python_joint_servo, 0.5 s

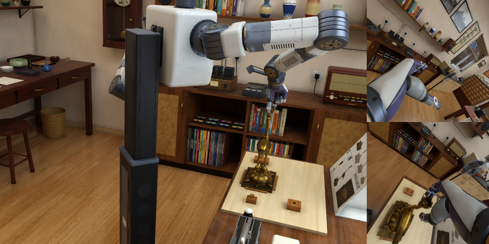R joints 109 47 -134 133 38 -39 72, 420 -114 333, -1 0 -100, 77 64 -1, 50, tips 15 14 124, 24 79 125, 6 79 125, -10 40 66, -22 39 60. L joints -29 12 86 130 102 -68 43, 264 491 533, 79 -59 -14, -60 -80 -4, 96, tips 15 12 123, 21 -106 124, 4 -106 125, -13 -107 122, -28 -104 102. Torso joints 887. Base. Camera -566 -1277 782, 42 84 -34, 90 -43 6
right.servo_j([1.904, 0.814, -2.337, 2.319, 0.668, -0.677, 1.256])
right.gripper.move(0.050)
right.move_thumb(0.015, 0.014, 0.124)
right.move_index(0.024, 0.079, 0.125)
right.move_middle(0.006, 0.079, 0.125)
right.move_ring(-0.010, 0.040, 0.066)
right.move_little(-0.022, 0.039, 0.060)
left.servo_j([-0.512, 0.211, 1.494, 2.276, 1.788, -1.178, 0.742])
left.gripper.move(0.096)
left.move_thumb(0.015, 0.012, 0.123)
left.move_index(0.021, -0.106, 0.124)
left.move_middle(0.004, -0.106, 0.125)
left.move_ring(-0.013, -0.107, 0.122)
left.move_little(-0.028, -0.104, 0.102)
torso.move(0.887)
base.move(0.000, 0.000, 0.000)

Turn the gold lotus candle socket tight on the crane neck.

right.servo_j([2.093, 0.709, -2.575, 2.184, 1.264, -0.193, 0.382])
right.move_little(-0.021, 0.039, 0.060)
left.servo_j([-0.514, 0.213, 1.498, 2.281, 1.789, -1.178, 0.749])
torso.move(0.886)
